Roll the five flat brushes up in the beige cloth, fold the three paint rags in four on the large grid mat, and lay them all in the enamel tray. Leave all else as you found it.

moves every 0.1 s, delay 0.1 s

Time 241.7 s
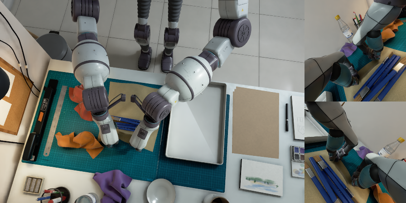C573 R457755286499600502516502401000t520551654i530564655m506563655e424712420 L484753282501600502544498590000t521449655i530435655m506437655e580699384

Rt503523492i499487495m500493497 Lt502479492i499515494m500506497
Rt503522492 Li499515494
Lm501505498
hold
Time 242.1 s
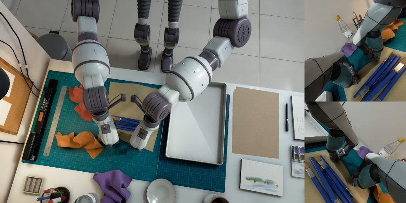C573 R457755286499600502516502401000t520551654i530562655m505560654e424712420 L484753282501600502544498590000t520447653i531436655m505439654e580699384

hold
Lt503480493
hold
hold
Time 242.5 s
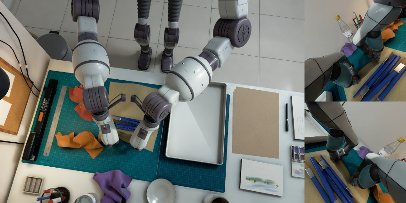C573 R457755286499600502516502401000t520551654i530562655m505560654e424712420 L484753282501600502544498590000t520447654i531436655m506439654e580699384

hold
hold
hold
hold
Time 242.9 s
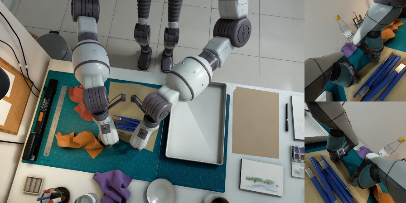C573 R457755286499600502516502401000t520551654i530562655m505560654e424712420 L484753282501600502544498590000t520447654i531436655m506439654e580699384

hold
hold
hold
hold
hold
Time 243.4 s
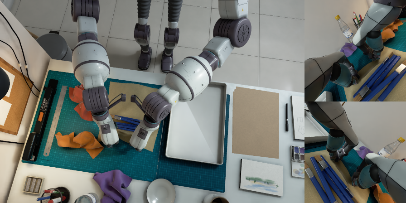C573 R457755286499600502516502401000t520551654i530562655m505560654e424712420 L484753282501600502544498590000t520447654i531436655m506439654e580699384

hold
hold
hold
hold
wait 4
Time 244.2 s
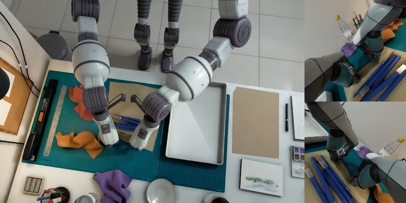C573 R457755286499600502516502401000t520551654i530562655m505560654e424712420 L484753282501600502544498590000t520447654i531436655m506439654e580699384

hold
hold
hold
hold
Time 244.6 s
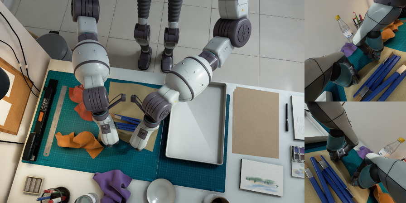C573 R457755286499600502516502401000t520551654i530562655m505560654e424712420 L484753282501600502544498590000t520447654i531436655m506439654e580699384

hold
hold
hold
hold
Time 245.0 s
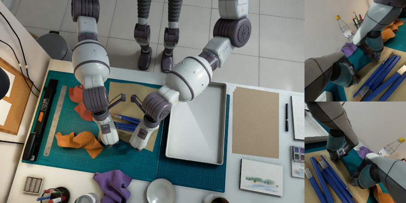C573 R457755286499600502516502401000t520551654i530562655m505560654e424712420 L484753282501600502544498590000t520447654i531436655m506439654e580699384

hold
hold
hold
hold
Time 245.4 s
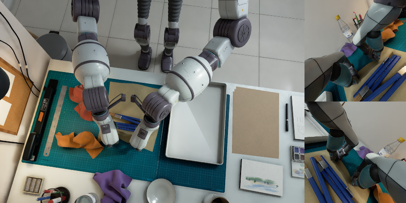C573 R457755286499600502516502401000t520551654i530562655m505560654e424712420 L484753282501600502544498590000t520447654i531436655m506439654e580699384

hold
hold
hold
hold
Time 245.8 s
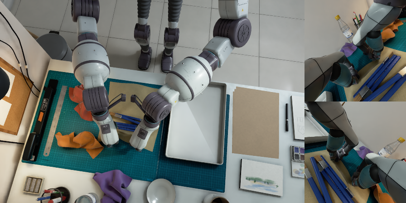C573 R457755286499600502516502401000t520551654i530562655m505560654e424712420 L484753282501600502544498590000t520447654i531436655m506439654e580699384

hold
hold
hold
hold
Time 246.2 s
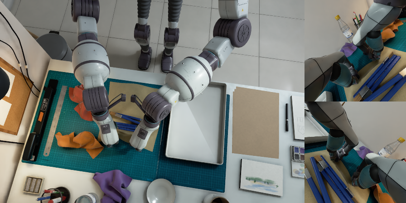C573 R457755286499600502516502401000t520551654i530562655m505560654e424712420 L484753282501600502544498590000t520447654i531436655m506439654e580699384

hold
hold
hold
hold
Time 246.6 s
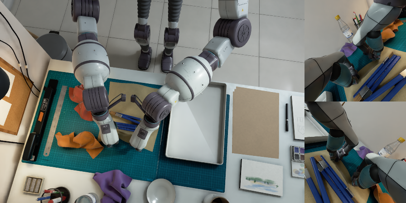C573 R457755286499600502516502401000t520551654i530562655m505560654e424712420 L484753282501600502544498590000t520447654i531436655m506439654e580699384

hold
hold
hold
hold
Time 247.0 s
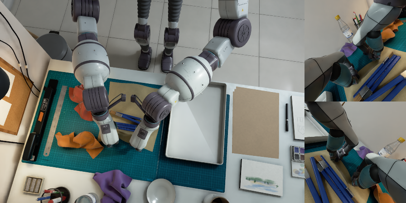C573 R457755286499600502516502401000t520551654i530562655m505560654e424712420 L484753282501600502544498590000t520447654i531436655m506439654e580699384

hold
hold
hold
hold
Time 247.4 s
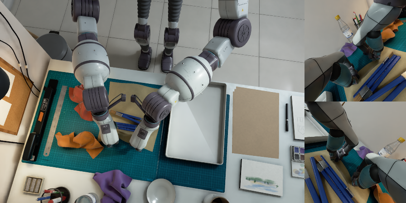C573 R457755286499600502516502401000t520551654i530562655m505560654e424712420 L484753282501600502544498590000t520447654i531436655m506439654e580699384

hold
hold
hold
hold
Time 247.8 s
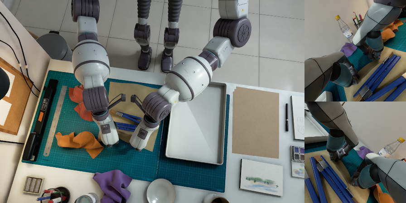C573 R457755286499600502516502401000t520551654i530562655m505560654e424712420 L484753282501600502544498590000t520447654i531436655m506439654e580699384

hold
hold
hold
hold
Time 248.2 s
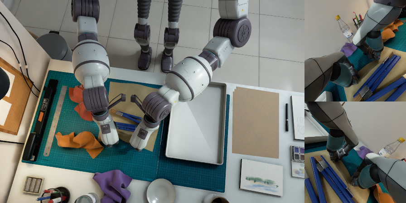C573 R457755286499600502516502401000t520551654i530562655m505560654e424712420 L484753282501600502544498590000t520447654i531436655m506439654e580699384

hold
hold
hold
hold
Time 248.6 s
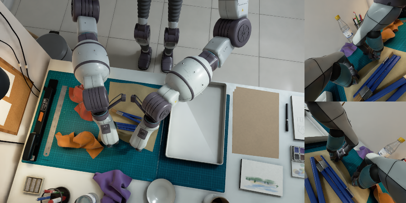C573 R457755286499600502516502401000t520551654i530562655m505560654e424712420 L484753282501600502544498590000t520447654i531436655m506439654e580699384

hold
hold
hold
hold
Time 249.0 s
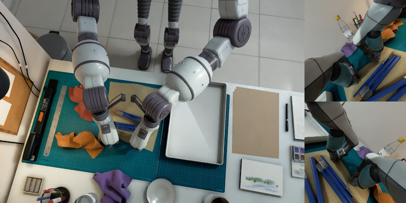C573 R457755286499600502516502401000t520551654i530562655m505560654e424712420 L484753282501600502544498590000t520447654i531436655m506439654e580699384

hold
hold
hold
hold
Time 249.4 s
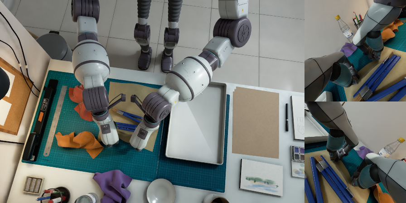C573 R457755286499600502516502401000t520551654i530562655m505560654e424712420 L484753282501600502544498590000t520447654i531436655m506439654e580699384

hold
hold
hold
hold
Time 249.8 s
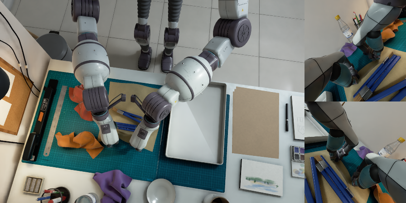C573 R457755286499600502516502401000t520551654i530562655m505560654e424712420 L484753282501600502544498590000t520447654i531436655m506439654e580699384

hold
hold
hold
hold
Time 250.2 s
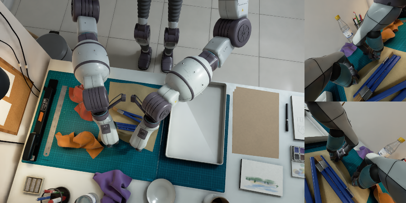C573 R457755286499600502516502401000t520551654i530562655m505560654e424712420 L484753282501600502544498590000t520447654i531436655m506439654e580699384

hold
hold
hold
hold
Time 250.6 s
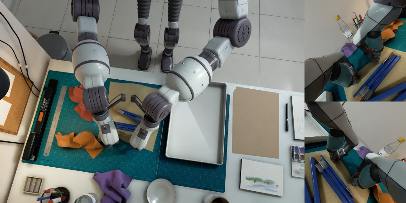C573 R457755286499600502516502401000t520551654i530562655m505560654e424712420 L484753282501600502544498590000t520447654i531436655m506439654e580699384

hold
hold
hold
hold
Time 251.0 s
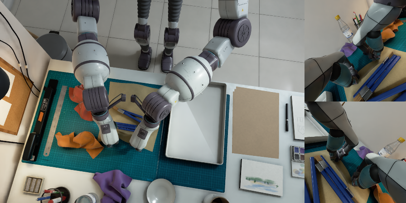C573 R457755286499600502516502401000t520551654i530562655m505560654e424712420 L484753282501600502544498590000t520447654i531436655m506439654e580699384

hold
hold
hold
hold
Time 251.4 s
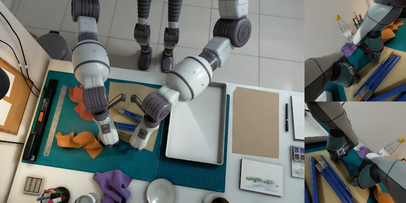C573 R457755286499600502516502401000t520551654i530562655m505560654e424712420 L484753282501600502544498590000t520447654i531436655m506439654e580699384

hold
hold
hold
hold
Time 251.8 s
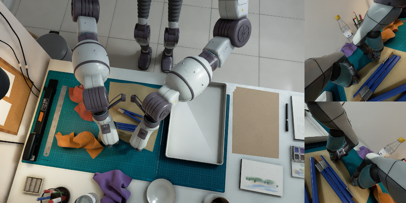C573 R457755286499600502516502401000t520551654i530562655m505560654e424712420 L484753282501600502544498590000t520447654i531436655m506439654e580699384

hold
hold
hold
hold
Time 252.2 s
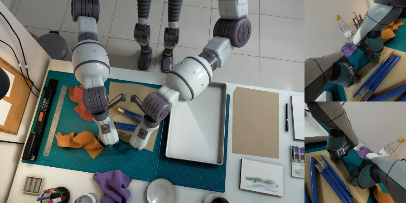C573 R457755286499600502516502401000t520551654i530562655m505560654e424712420 L484753282501600502544498590000t520447654i531436655m506439654e580699384

hold
hold
hold
hold
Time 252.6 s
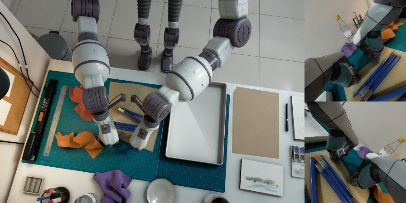C573 R457755286499600502516502401000t520551654i530562655m505560654e424712420 L484753282501600502544498590000t520447654i531436655m506439654e580699384

hold
hold
hold
hold
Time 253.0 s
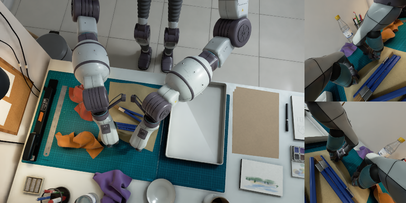C573 R457755286499600502516502401000t520551654i530562655m505560654e424712420 L484753282501600502544498590000t520447654i531436655m506439654e580699384

hold
hold
hold
hold
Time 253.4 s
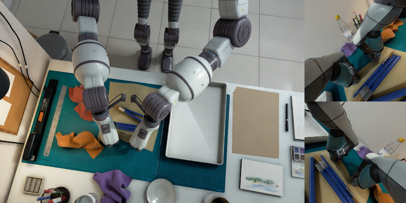C573 R457755286499600502516502401000t520551654i530562655m505560654e424712420 L484753282501600502544498590000t520447654i531436655m506439654e580699384

hold
hold
hold
hold
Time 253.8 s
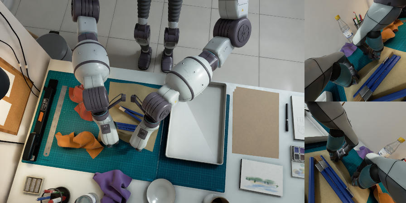C573 R457755286499600502516502401000t520551654i530562655m505560654e424712420 L484753282501600502544498590000t520447654i531436655m506439654e580699384

hold
hold
hold
hold
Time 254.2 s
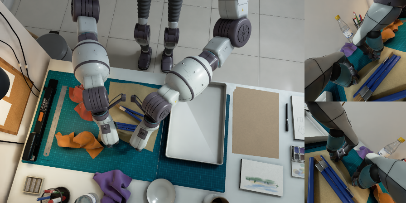C573 R457755286499600502516502401000t520551654i530562655m505560654e424712420 L484753282501600502544498590000t520447654i531436655m506439654e580699384

hold
hold
hold
hold
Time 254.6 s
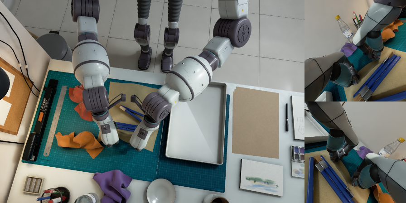C573 R457755286499600502516502401000t520551654i530562655m505560654e424712420 L484753282501600502544498590000t520447654i531436655m506439654e580699384

hold
hold
hold
hold
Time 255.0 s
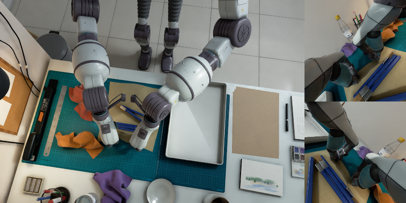C573 R457755286499600502516502401000t520551654i530562655m505560654e424712420 L484753282501600502544498590000t520447654i531436655m506439654e580699384

hold
hold
hold
hold
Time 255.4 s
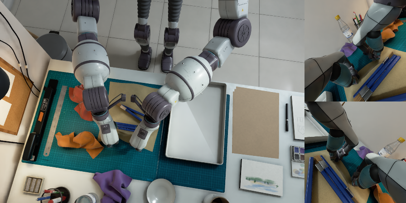C573 R457755286499600502516502401000t520551654i530562655m505560654e424712420 L484753282501600502544498590000t520447654i531436655m506439654e580699384

hold
hold
hold
hold
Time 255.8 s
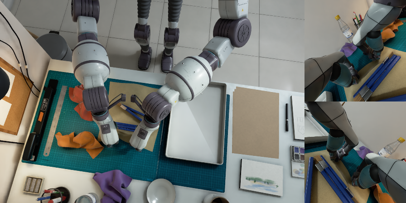C573 R457755286499600502516502401000t520551654i530562655m505560654e424712420 L484753282501600502544498590000t520447654i531436655m506439654e580699384

hold
hold
hold
hold
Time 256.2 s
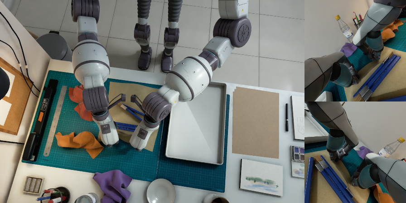C573 R457755286499600502516502401000t520551654i530562655m505560654e424712420 L484753282501600502544498590000t520447654i531436655m506439654e580699384

hold
hold
hold
hold
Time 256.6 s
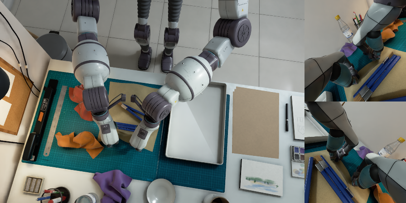C573 R457755286499600502516502401000t520551654i530562655m505560654e424712420 L484753282501600502544498590000t520447654i531436655m506439654e580699384

hold
R499495500 L500495500
R499488500t503518494i499491496m501497498 L500489500t502485494i498511495m500503498e504494496
R499485503t502507497i500499499m500502499 L502486502t502495497i499503498m500498499
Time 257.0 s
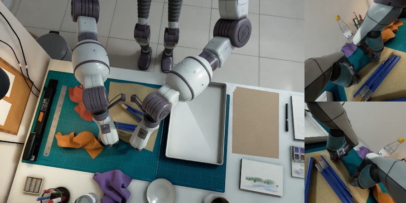C573 R457754287499600502516502401000t520551654i530562655m505560654e424712420 L484752283501600502544498590000t520447654i531436655m506439654e580699384

R499488507499501500500t502503499i500500499m500502500 L504488506500499500500t501500499i499501499m500498500
R499492510499502499500t502499499i500505501m500505501 L505492509500498501500t501504500i500497500m500495501
R498490510t502502499i500502500m500502501 L505490508499498501500t501503500i500499500m500497501
R498489509499501500500t502499499i500506500m501505500 L506489508t501504500i500496500m500494501
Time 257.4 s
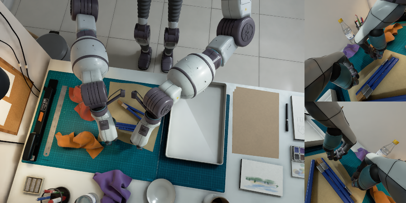C573 R456749289500600501515501401000t520549654i530562655m505564654e423713422 L486747285500600501543499590000t520450653i530434655m506435654e583698384

R498492509499502500500t502497499i500509500m500507500 L505492508499499500500t501507500i500494500m500493500
R499495509t502493500i500510500m500510500 L504495508t500509500i500490500m500490500
R500498510t501490500i500513500m500511500 L504498509500499500500t500511500i500489500m500489500
R501501511t500489500i500512500m500511500 L503500510t500511500i500489500m500489500
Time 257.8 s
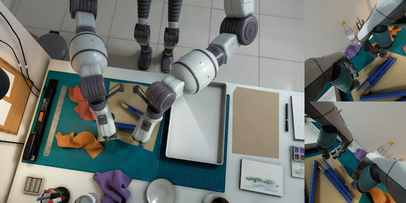C573 R456745293500600500513499401007t522544653i530572655m506573654e421714426 L488744288500600500542500591011t521458653i530426655m506426654e587699386

R500501511t500488500i500512500m500511500 L503500511t500512500i500489500m500489500
R500500511500501500500t500488500i500511500m500511500 L503500511500499500500t500512500i500489500m500489500
R500500511t500488500i500511500m500511500 L503500510t500512500i500489500m500489500
R500501511t500489500i500511500m500511500 L503501510t500511500i500489500m500489500
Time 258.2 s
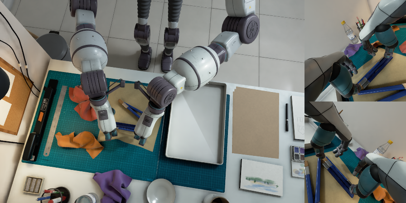C573 R456746298500600499512499401036t522530653i530586655m506587654e420716430 L489744293500600500540500591040t521472653i530412655m506412655e590701389

R500500510t500489500i500511500m500511500 L503501510t500511500i500489500m500489500
R500500510501501500500t500488500i500511500m500511500 L503501510t500511500i500489500m500489500
R500500511t500488500i500511500m500511500 L503500510500499500500t500512500i500489500m500489500
R500500510t500488500i500511500m500511500 L503499510t500512500i500489500m500489500
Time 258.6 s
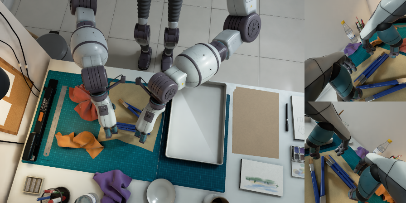C573 R456746302500600500511500401064t521516653i530601655m506601654e420717434 L491744297500600500540500592067t521486653i530398655m506398655e592702391

R500501510t500489500i500511500m500511500 L503500511t500512500i500489500m500489500
R501500510500501500500t500489500i500511500m500511500 L502501511t501511500i500489500m500489500
R500500511t500489500i500511500m500511500 L503501510501499500500t501511500i500489500m500489500
R500500511t500489500i500510500m500511500 L503500510t500511500i500489500m500489500
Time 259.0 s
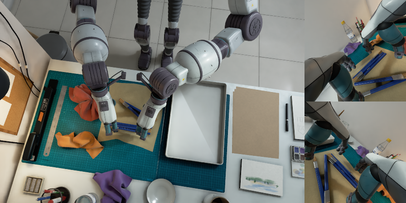C573 R456746306500600500510500400092t521502653i530615655m505615654e419718437 L492744301500600500539500592096t521500653i530383655m506384655e594704394

R500500510t500489499i500509500m500511500 L503500509t500511499m500489500
R500501507t500490498i500509498m500510500 L502501506t500508499i500493499m500491500
hold
hold
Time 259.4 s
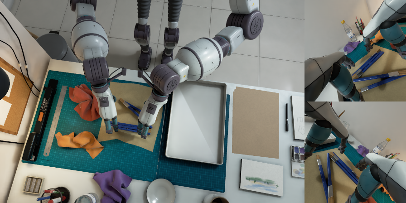C573 R456746310500600500510500400118t521489652i530627655m505628655e418720441 L493744304500600500539500592119t521513652i530372654m506371655e596705396

L499500500
hold
hold
hold
hold
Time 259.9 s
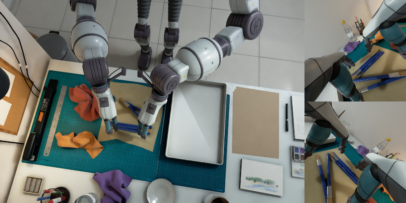C573 R456746310500600500510500400119t521486651i530624655m505630654e418720441 L493744304500600500539500592119t521514652i530372654m506370655e596704396

hold
hold
hold
hold
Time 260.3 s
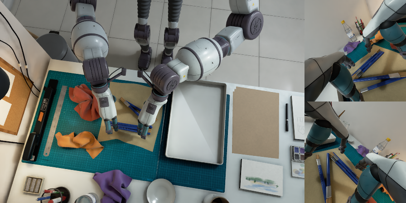C573 R456746310500600500510500400119t521486651i530624655m505630654e418720441 L493744304500600500539500592119t521514652i530372654m506370655e596704396

hold
hold
hold
hold
